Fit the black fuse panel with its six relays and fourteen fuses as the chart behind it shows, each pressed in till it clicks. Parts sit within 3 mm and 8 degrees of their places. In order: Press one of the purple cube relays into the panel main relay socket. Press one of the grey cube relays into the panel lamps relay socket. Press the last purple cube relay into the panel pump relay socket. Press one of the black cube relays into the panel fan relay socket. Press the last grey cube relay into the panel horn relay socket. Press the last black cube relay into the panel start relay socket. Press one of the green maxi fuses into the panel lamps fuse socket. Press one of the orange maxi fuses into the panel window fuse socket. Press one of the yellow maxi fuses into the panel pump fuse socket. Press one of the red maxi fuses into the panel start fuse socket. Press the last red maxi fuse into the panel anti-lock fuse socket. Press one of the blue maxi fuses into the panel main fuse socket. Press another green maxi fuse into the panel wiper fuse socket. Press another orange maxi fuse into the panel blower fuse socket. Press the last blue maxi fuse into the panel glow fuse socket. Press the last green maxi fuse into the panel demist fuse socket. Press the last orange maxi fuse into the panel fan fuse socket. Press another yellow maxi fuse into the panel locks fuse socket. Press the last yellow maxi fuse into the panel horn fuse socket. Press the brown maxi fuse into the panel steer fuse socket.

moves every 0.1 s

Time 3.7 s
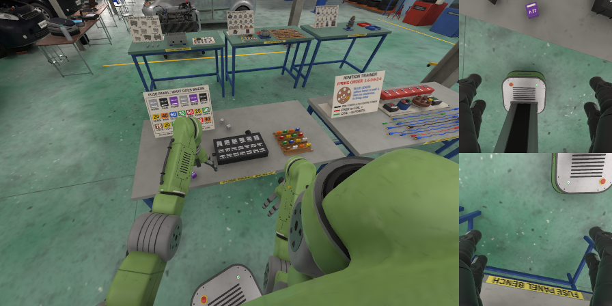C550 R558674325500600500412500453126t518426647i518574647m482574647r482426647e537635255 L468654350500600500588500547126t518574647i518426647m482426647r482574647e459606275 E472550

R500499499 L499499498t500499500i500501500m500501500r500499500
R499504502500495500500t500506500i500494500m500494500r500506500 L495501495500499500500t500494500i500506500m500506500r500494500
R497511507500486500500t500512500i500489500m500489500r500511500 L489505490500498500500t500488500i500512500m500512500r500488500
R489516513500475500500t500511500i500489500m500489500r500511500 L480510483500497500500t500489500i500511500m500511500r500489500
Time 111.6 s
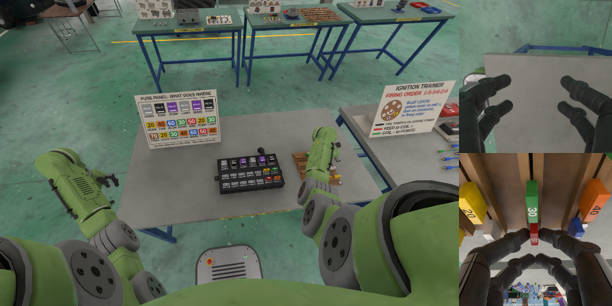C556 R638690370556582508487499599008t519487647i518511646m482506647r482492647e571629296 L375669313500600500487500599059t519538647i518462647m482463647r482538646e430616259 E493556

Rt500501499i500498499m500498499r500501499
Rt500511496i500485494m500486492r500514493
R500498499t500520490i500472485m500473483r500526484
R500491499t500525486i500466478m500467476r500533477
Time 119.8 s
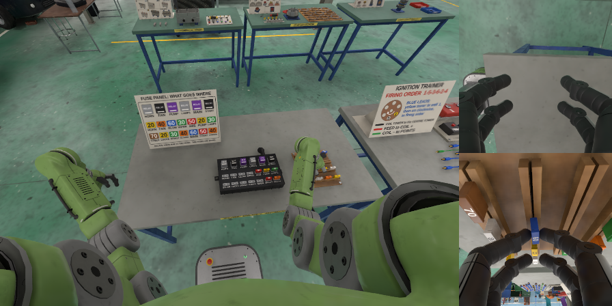C556 R616689355557582507488500599008t518488646i518512647m482512646r482488646e558640277 L375669313500600500487500599059t519538647i518462647m482463647r482538646e430616259 E493556

Rt500499500i500500499m500496500r500504500
Ri500501500m500496501r500504501
Rm500496500r500504500
Rt500505499i500494498m500495498r500505498
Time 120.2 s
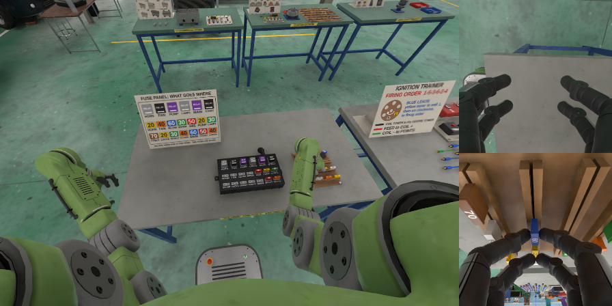C556 R616690355557582507488500599008t518488647i518512647m482507647r482493647e558640277 L375669313500600500487500599059t519538647i518462647m482463647r482538646e430616259 E493556

Rt500515494i500480491m500482490r500518490
Rt500523488i500468481m500470480r500530480
R500492499t500525485i500466477m500468477r500533477
R500484499i500466478m500468478r500532478
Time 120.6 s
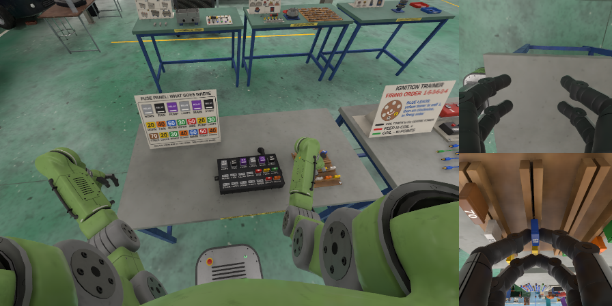C556 R616689355557582507488500599002t518491646i518509646m482505645r482495645e558640277 L375669313500600500487500599059t519538647i518462647m482463647r482538646e430616259 E493556

R498473499t501524486
R494466498
R480467494
R466474491
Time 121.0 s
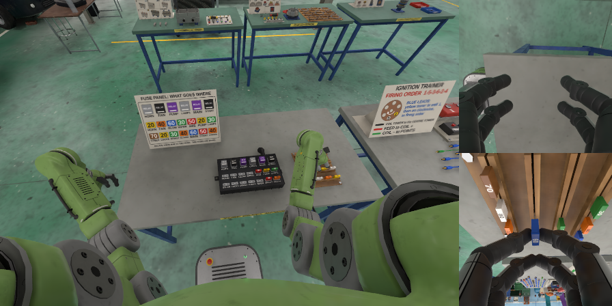C556 R612676354557582508488499599002t519491646i518509646m482505645r482495645e556640276 L375669313500600500487500599059t519538647i518462647m482463647r482538646e429616259 E493556

R457484489
R453492488499500500500
R451498488
R451500488
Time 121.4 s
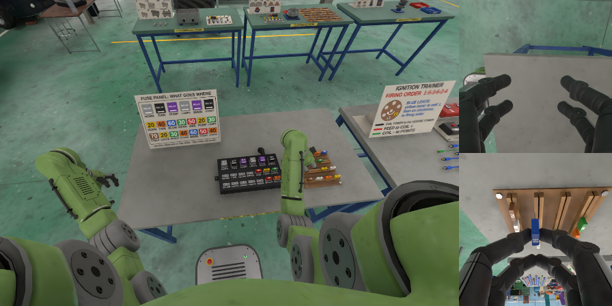C556 R593672350557582508487499599002t519491646i518509646m482505645r482495645e551641271 L375669313500600500487500599059t519538647i518462647m482463647r482538646e430616259 E493556

R451501488
R452500488
R452501488
R451501487
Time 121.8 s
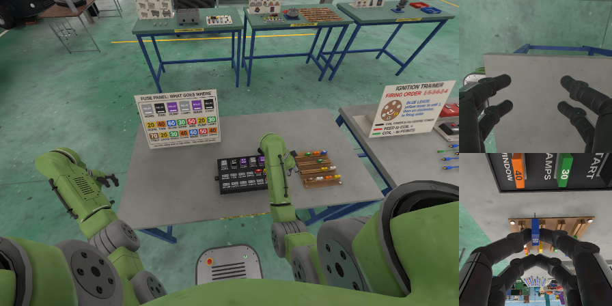C556 R573672345557581508487499599002t519491646i518509646m482505645r482495645e547641266 L375669313500600500487500599059t519538647i518462647m482463647r482538646e430616259 E493556

R451500487500500501500
R451501487
R452503488
R456507489
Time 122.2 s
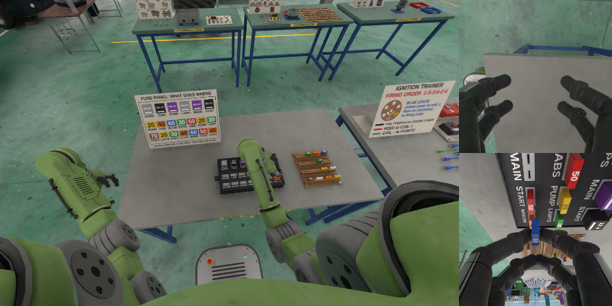C556 R552672340557582508487499599002t519491646i518509646m482505645r482495645e543640265 L375669313500600500487500599059t519538647i518462647m482463647r482538646e430616259 E493556

R468513492
R482518495
R493515497
R498508498
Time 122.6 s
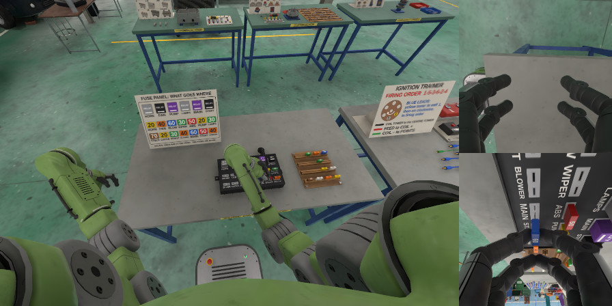C556 R543678338557582508487500599002t519491646i518509646m482505645r482495645e542641265 L375669313500600500487500599059t519538647i518462647m482463647r482538646e430616259 E493556

hold
hold
Rt499524487i501466479
R501500499500499500500i501466479
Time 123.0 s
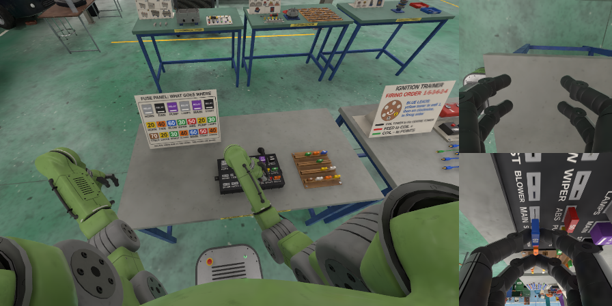C556 R542679338557582508487499599002t519491646i518509646m482505645r482495645e541641265 L375669313500600500487500599059t519538647i518462647m482463647r482538646e430616259 E493556

Ri501466479
Rt500524486i501466478
Ri501466478
R502500499500501500500i501466478
R502501499500502500500i501466478
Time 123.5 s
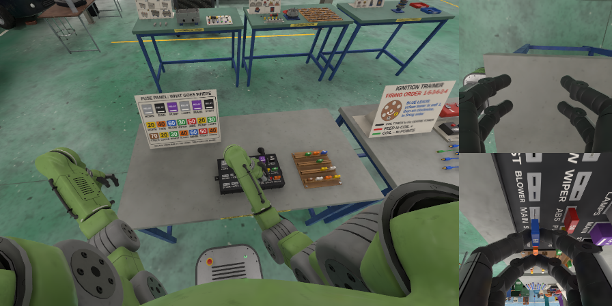C556 R542679338557582508487500599002t518491646i518509646m482505645r482495645e542641265 L375669313500600500487500599059t519538647i518462647m482463647r482538646e430616259 E493556

R501506499i501466478
R501510499i501466478
R501507500i501466478
Ri501466479
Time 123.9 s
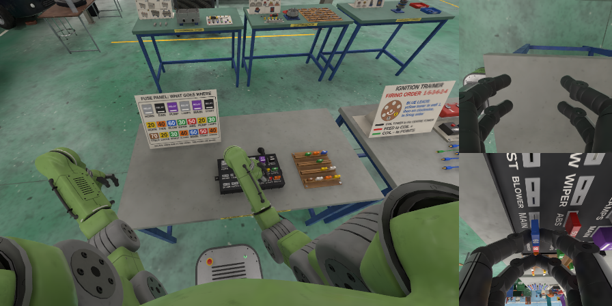C556 R542681338557582507488499599002t518491646i518509646m482505645r482495645e542642266 L375669313500600500487500599059t519538647i518462647m482463647r482538646e430616259 E493556

Ri501466479
R501501499i501466479
R501501499i501466479
R502505499i501466479
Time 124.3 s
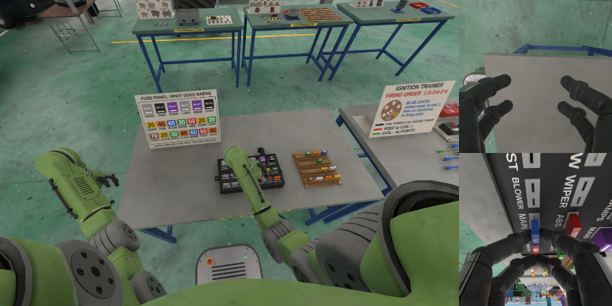C556 R542682338557582507488500599002t518491646i518509646m482505645r482495645e542642266 L375669313500600500487500599059t519538647i518462647m482463647r482538646e430616259 E493556

R502509499i501466479
R502512498i501466479
R503514498
R504513499
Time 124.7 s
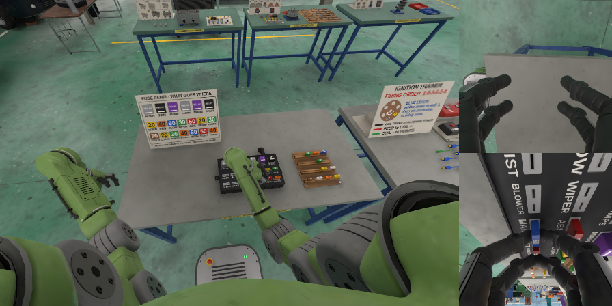C556 R543684339557582508488499599002t517492645i518509645m482505645r482495645e542642266 L375669313500600500487500599059t519538647i518462647m482463647r482538646e430616260 E493556

hold
hold
R503506499t501518491i500474486m500475485r500525485
R502504499t500506497i500490496m500491496r500509496
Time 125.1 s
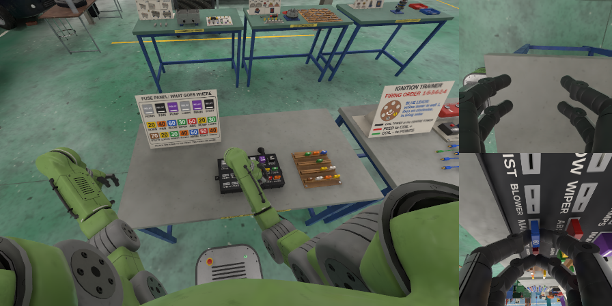C556 R543684339556582508488499599002t517491645i518509645m482505645r482495645e542642266 L375669313500600500487500599059t519538647i518462647m482463647r482538646e430616260 E493556

R502502499t500499500i500500501m500501500r500499500
R501499499t500499500i500501500r500499500
R501490499t500499500i500502500m500501500r500499500
R503481500t500499499i500502499m500501499r500499499
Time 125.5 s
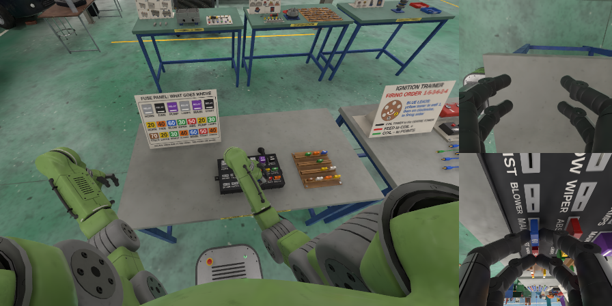C556 R542682338557582507488500599007t517488646i518511646m482507646r482493646e542642265 L375669313500600500487500599059t519538647i518462647m482463647r482538646e430616259 E493556

R515478506t500496500i500505500m500506500r500494500
R527480514t501495500m500508500r500492500
R538488521t501497501m500508501r500493501
R544496525t501499501r500495501
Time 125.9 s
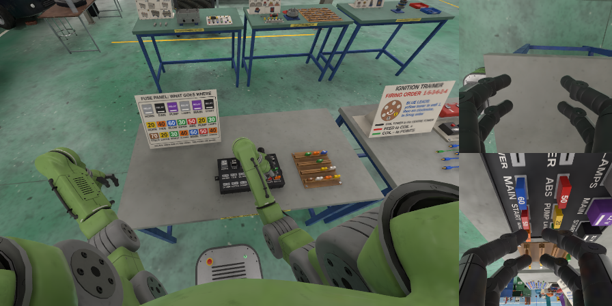C556 R552675344557582507488500599016t518484646i518516646m482514646r482486646e543641269 L375669313500600500487500599059t519538647i518462647m482463647r482538646e430616259 E493556

R546500526i500501501
R546501526t500499500
R546501526
R546501525
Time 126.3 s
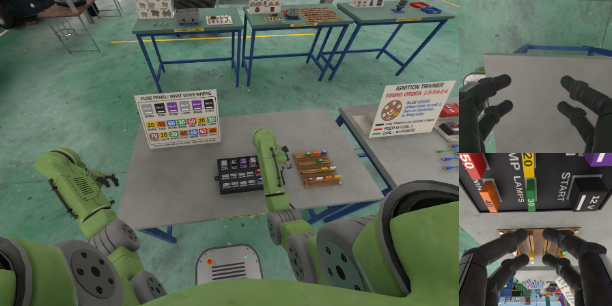C556 R571675355557582506489500599018t518483647i518517647m482516646r482484646e546640276 L375669313500600500487500599059t519538647i518462647m482463647r482538646e430616259 E493556

R545501525
R545501526501499500500
R546502526
R546503526
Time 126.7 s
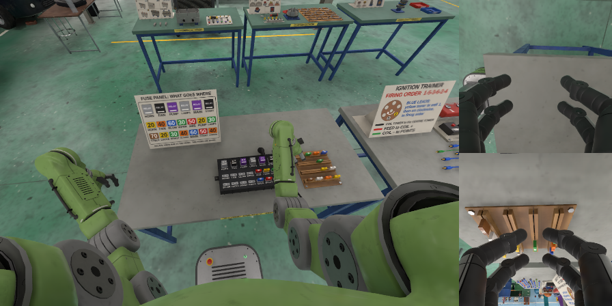C556 R591676366557582506488500599018t518483646i518517647m482516646r482483646e551637286 L375669313500600500487500599059t519538647i518462647m482463647r482538646e430616259 E493556

R545505526
R544507525
R537511520
R528513515
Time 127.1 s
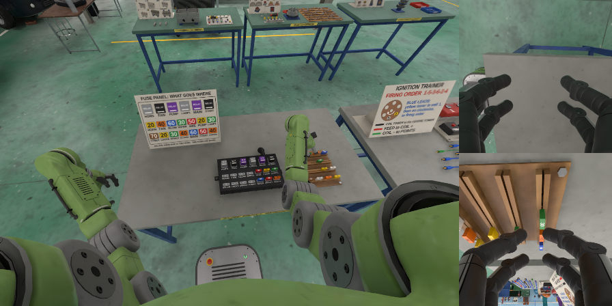C556 R609680377557582506488501599018t518483646i518517647m482516646r482483646e558630297 L375669312500600500487500599059t519538647i518462647m482463647r482538646e430616258 E493556

R517511510
R509507505
R503504501
hold
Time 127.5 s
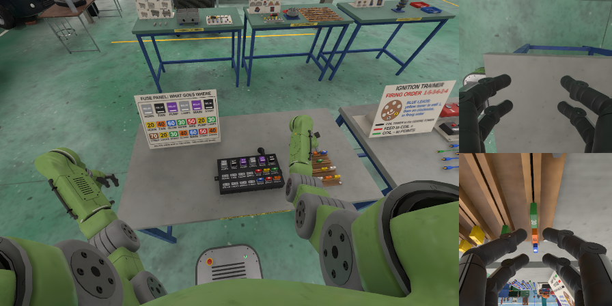C556 R614683380557582507488500599018t518483646i518517647m482516646r482483646e561628300 L375669312500600500487500599059t519538647i518462647m482463647r482538646e430616258 E493556

hold
hold
R500504499
R500509499t500502500i500496499m500498500r500502500
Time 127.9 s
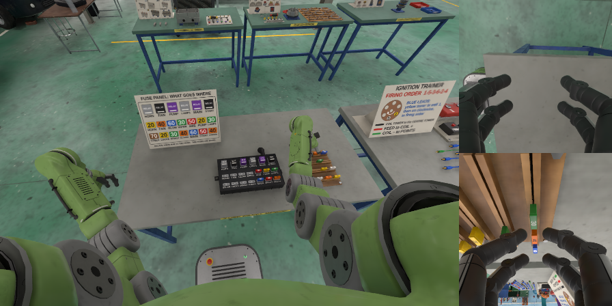C556 R614684380557582507488500599018t518483646i518517647m482516646r482483646e561628300 L375669313500600500487500599059t519538647i518462647m482463647r482538646e430616258 E493556

R500511499t500505500i500494499m500496500r500505500
R499510499i500494500
R499508499t500505500i500495500m500496500r500505500
R500506498t500505500i500495500m500496500r500505500
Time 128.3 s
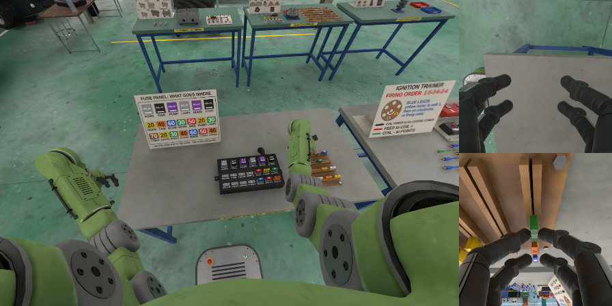C556 R613689380557582507488500599007t518488647i518511647m482512646r482488647e561628300 L375669312500600500487500599059t519538647i518462647m482463647r482538646e430616258 E493556

R500504498t500499500i500499500m500496501r500505500
Rt500499500m500496501r500505500
R500500499m500495500r500505500
Rt500502499i500497499m500498499r500501499
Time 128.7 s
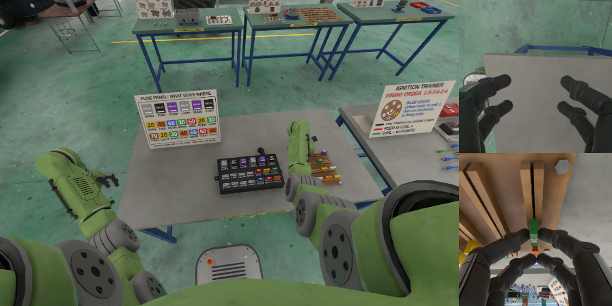C556 R613690380557582507488500599007t518487647i518510647m482509647r482493647e561628300 L375669313500600500487500599059t519538647i518462647m482463647r482538646e430616259 E493556

Rt500511496i500484493m500486493r500513493
Rt500520490i500472484m500474484r500526484
Rt500525486i500465477m500467477r500533477
Rr500532478
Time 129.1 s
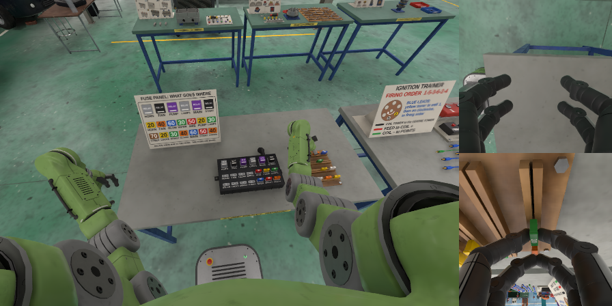C556 R613690380557582507488500599002t518490646i518508646m482506645r482496645e561628300 L375669312500600500487500599059t519538647i518462647m482463647r482538646e430616258 E493556

hold
hold
R500492499
R500483499
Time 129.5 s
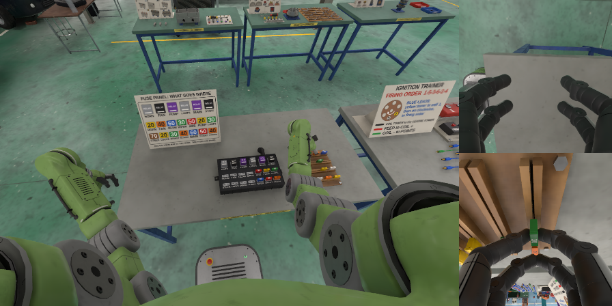C556 R613687380557582507488499599002t518490646i518508646m482505645r482496645e561628300 L375669312500600500487500599059t519538647i518462647m482463647r482538646e430616258 E493556

R498472498
R494466496
R480467491
R467473486
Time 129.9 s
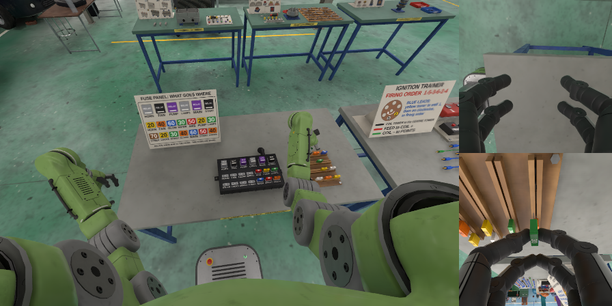C556 R607675377557582508487499599002t518490646i518508646m482505645r482496645e559630297 L375669312500600500487500599059t519538647i518462647m482463647r482538646e429616258 E493556

R458484483
R453492481
R452498480
R452500481499500500500
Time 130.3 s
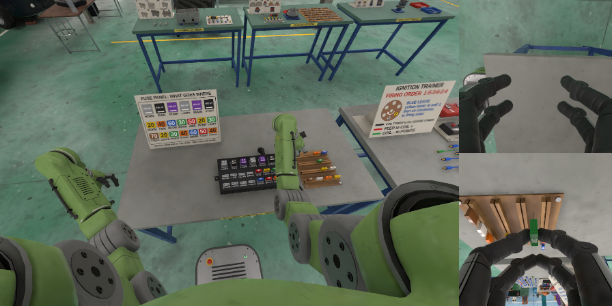C556 R591671371557582508487499599002t518490646i518508646m482506645r482496645e551634290 L375669313500600500487500599059t519538647i518462647m482463647r482538646e430616259 E493556

R453500481
R453500481
R452500481
R452501481
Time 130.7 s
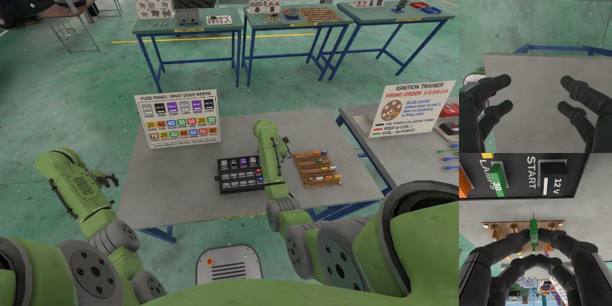C556 R568671362557582508487499599002t518490646i518508646m482506645r482496645e545637283 L375669313500600500487500599059t519538647i518462647m482463647r482538646e430616259 E493556

R453501481
R452500481
R452500481e486502494
R453501481e485501495
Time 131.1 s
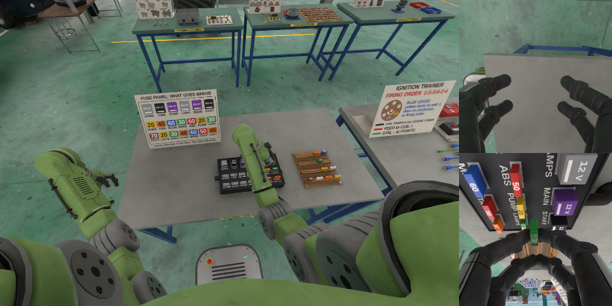C556 R547671354557582508487499599002t518490646i518508646m482505645r482496645e539637279 L375669313500600500487500599059t519538647i518462647m482463647r482538646e430616259 E493556

R454503481e485499496
R457506483e486497497
R469513487e490500497
R483518492e495502499
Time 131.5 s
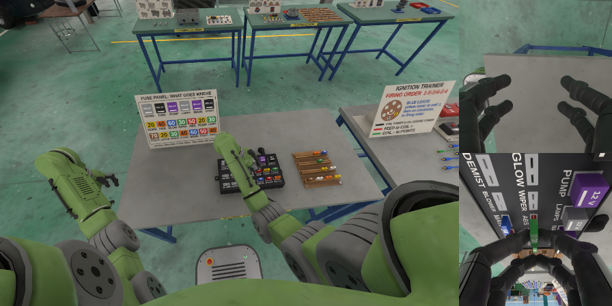C556 R533674349557582508487499599002t518490646i518508646m482506645r482496645e534637278 L375669313500600500487500599059t519538647i518462647m482463647r482538646e430616259 E493556

R493514496
R499507498
R501503499
hold
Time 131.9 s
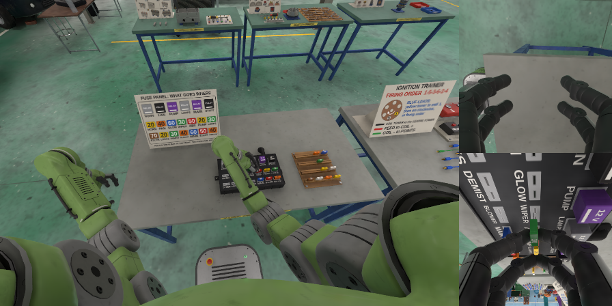C556 R531678348557582507487500599002t518490646i518508646m482505645r482496645e533638277 L375669313500600500487500599059t519538647i518462647m482463647r482538646e430616259 E493556

hold
hold
R501500500
R501502500
R502504500
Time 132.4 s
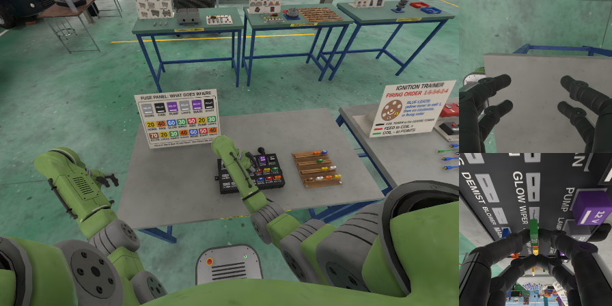C556 R531679348557582507487500599002t518490646i518508646m482505645r482496645e533638277 L375669313500600500487500599059t519538647i518462647m482463647r482538646e430616259 E493556

R502505500
R501506499
R500505499
R501504499
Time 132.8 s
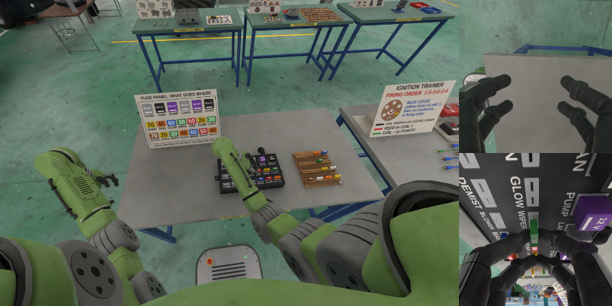C556 R530681349557582508487500599002t518490646i518508646m482505645r482496645e533638277 L375669313500600500487500599059t519538647i518462647m482463647r482538646e430616259 E493556

hold
hold
hold
R502506498
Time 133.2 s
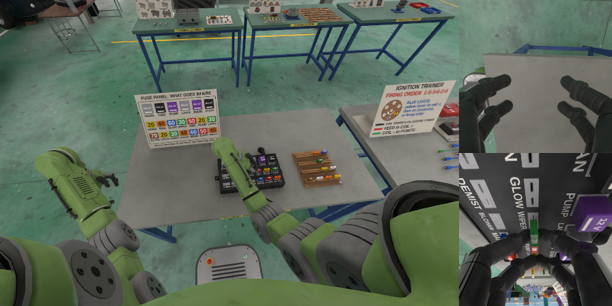C556 R531681349557582508487500599002t518490646i518508646m482506645r482496645e534638278 L375669313500600500487500599059t519538647i518462647m482463647r482538646e430616259 E493556

R502510498
R502512499
R503513498
R504512499
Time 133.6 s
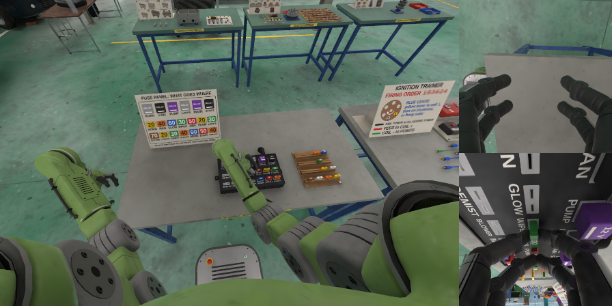C556 R531684350557582508487499599002t518490645i518508645m482505645r482496645e534639279 L375669313500600500487500599059t519538647i518462647m482463647r482538646e430616260 E493556

hold
hold
R502506498t501519491i500474485m500475485r500525485
R502504498t500507497i500490496m500491496r500509496
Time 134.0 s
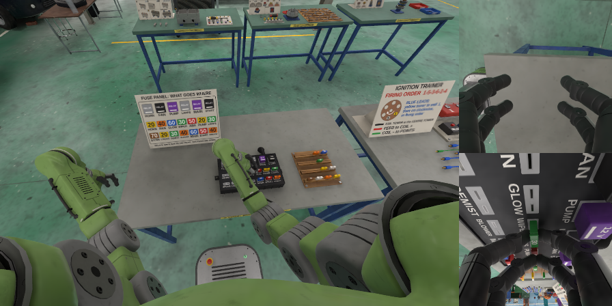C556 R530684350556582508487499599002t518490645i518508645m482506645r482496645e534639278 L375669313500600500487500599059t519538647i518462647m482463647r482538646e430616260 E493556

R501502499t500499500i500499500m500501500r500499500
R501498499t500499500i500501500m500501500r500499500
R501490499t500499500i500501500m500501500r500499500
R504481498t500499499i500502499m500501499r500498499
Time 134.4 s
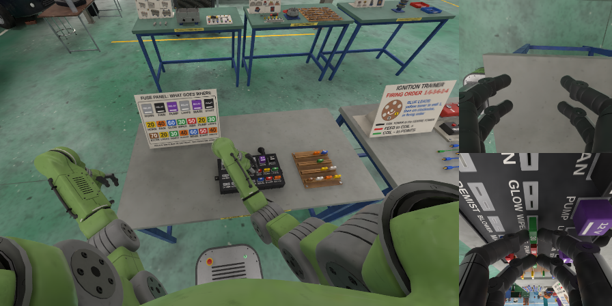C556 R531681348557582507487500599008t517486646i518510646m482508646r482493646e534638277 L375669313500600500487500599059t519538647i518462647m482463647r482538646e430616259 E493556

R516477497t500496500i500506500m500506500r500494500
R532480497t501495500m500507500r500491500
R546488497t501497501i500505501m500507501r500492501
R554496497t501500501
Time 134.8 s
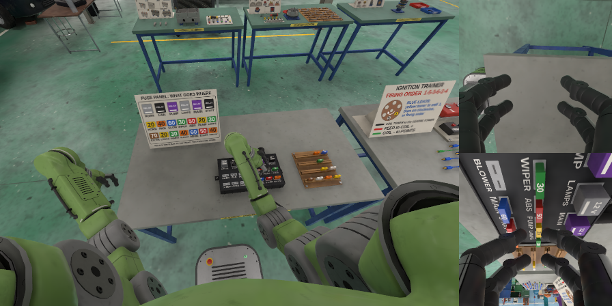C556 R542674348556582508487500599017t518482646i518515646m482514646r482486646e538639275 L375669313500600500487500599059t519538647i518462647m482463647r482538646e430616259 E493556

R556501497r500497501
R557501497i500501500
R557501497
R556501496m500501500
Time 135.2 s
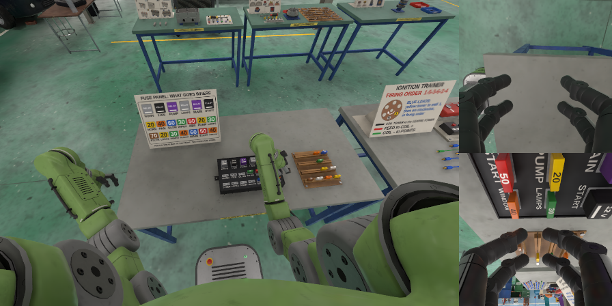C556 R569675347556582507487500599017t519483647i518516646m482516646r482483647e545642269 L375669313500600500487500599059t519538647i518462647m482463647r482538646e430616259 E493556

R556502496
R557501496
R557501497
R556502497
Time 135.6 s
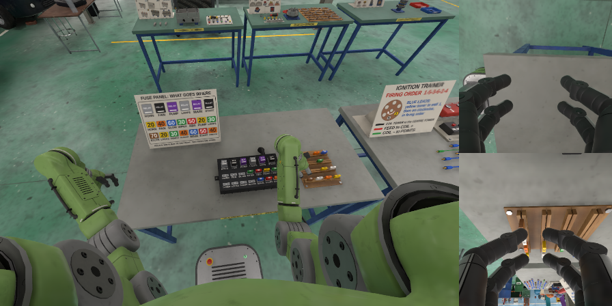C556 R590675346556582507487500599017t519483647i518516646m482517646r482483647e550643267 L375669313500600500487500599059t519538647i518462647m482463647r482538646e430616259 E493556

R556502497
R556502497
R556504497
R554507497
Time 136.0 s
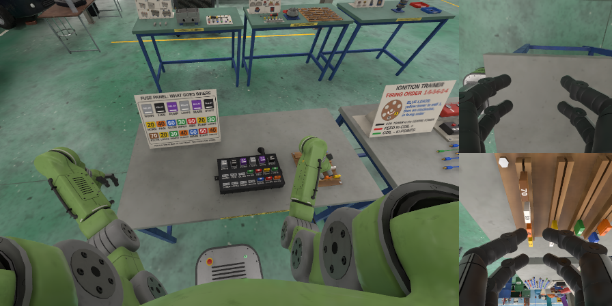C556 R616677345556582507488500599017t519483647i518516646m482517646r482483647e555642269 L375669313500600500487500599059t519538647i518462647m482463647r482538646e430616259 E493556

R545511497
R534513498
R521511499
R511508499
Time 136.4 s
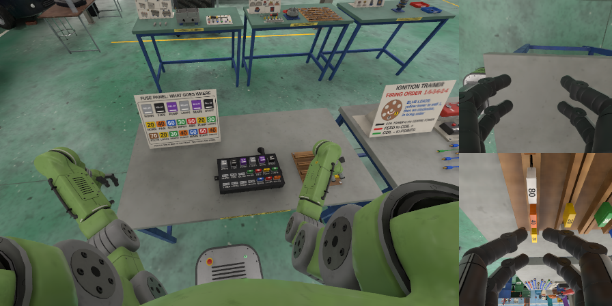C556 R629682344556582507488500599017t519483647i518516646m482517646r482483647e559642271 L375669313500600500487500599059t519538647i518462647m482463647r482538646e429616259 E493556

R504504499
R501501499
hold
hold
hold
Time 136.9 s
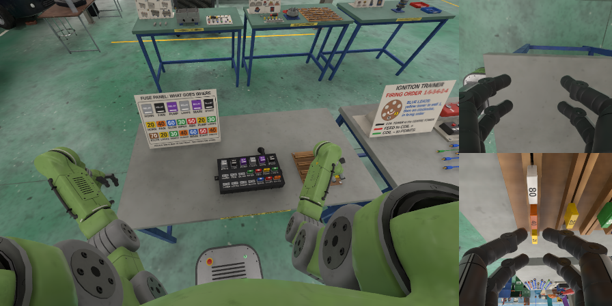C556 R630683344557582507487500599017t519483647i518516646m482517646r482483647e560642271 L375669313500600500487500599059t519538647i518462647m482463647r482538646e430616259 E493556

R500504499
R500509499t500503500i500498500m500498500r500503500
R500511499t500505500i500496500m500496500r500505500
R500510499t500505500m500496500r500505500
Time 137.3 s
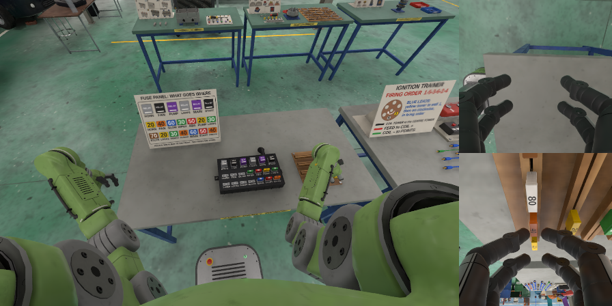C556 R630686344557582507487500599013t519486647i518515646m482515646r482485647e560642271 L375669313500600500487500599059t519538647i518462647m482463647r482538646e430616259 E493556

R500509499t500505500i500496500m500495500r500505500
R500507499t500505500i500496500m500495500r500505500
R500504499t500501500i500496500m500495500r500505500
Ri500501500m500495500r500505500
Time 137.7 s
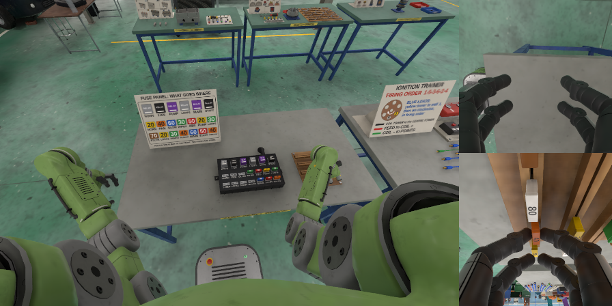C556 R630689344557582507487500599006t519489647i518512647m482509647r482492647e560642271 L375669313500600500487500599059t519538647i518462647m482463647r482538646e430616259 E493556

Rm500495500r500505500
Rt500502499i500498499m500499499r500501499
Rt500511495i500484494m500487493r500514493
Rt500520489i500471485m500474484r500526483
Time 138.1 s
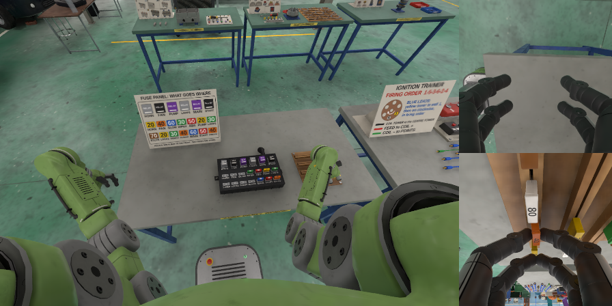C556 R630689344557582507487500599005t519490647i518511646m482507646r482494646e560642271 L375669313500600500487500599059t519538647i518462647m482463647r482538646e429616259 E493556

Rt500526485i500465478m500467478r500533477
hold
R500495499
R500488499m500469479
